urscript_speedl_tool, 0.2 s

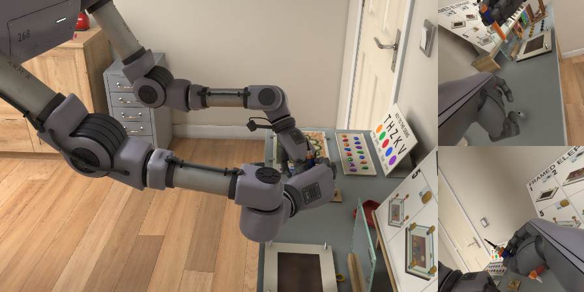R 187 519 834, 16 26 95, 95 -29 -8, 8, tips 15 34 124, 21 58 125, 5 57 125, -12 43 56, -28 40 51. L 180 672 1003, 3 100 -5, -54 6 84, 9, tips 15 -29 108, 22 -63 109, 5 -43 74, -11 -40 66, -27 -37 59. Base. Camera 712, -1 49 87, 100 3 0

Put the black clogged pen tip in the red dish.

speedl(in_tool([0.000, 0.000, 0.000, 0.00, 0.00, 0.00]), a=5) # right
rq_move(255) # right
set_thumb([0.000, 0.000, 0.000]) # right
set_index([0.000, 0.000, 0.000]) # right
set_middle([0.000, 0.000, 0.000]) # right
set_ring([0.000, 0.000, 0.000]) # right
set_little([0.000, 0.000, 0.000]) # right
speedl(in_tool([-0.022, -0.068, -0.227, 0.22, 0.03, 0.13]), a=5) # left
rq_move(237) # left
set_thumb([-0.004, 0.005, -0.001]) # left
set_index([-0.001, -0.003, 0.003]) # left
set_middle([0.000, -0.005, 0.004]) # left
set_ring([0.001, 0.001, -0.005]) # left
set_little([0.001, -0.001, -0.003]) # left
set_base([0.000, 0.000, 0.00])
